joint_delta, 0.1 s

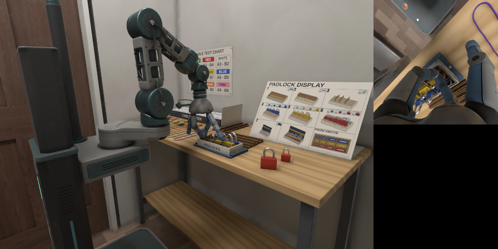R joints 49 -48 -11 144 7 47 -6, 386 -158 877, -1 -8 -100, 100 0 -1, 0, tips 0 -7 157, 98 0 156, 0 7 157, -109 0 150. Torso joints 530. Base. Camera -239 -817 1146, 61 75 -24, 77 -64 -4

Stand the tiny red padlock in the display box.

R512483510498498491508501t500509495i500500500m500486492r501500500
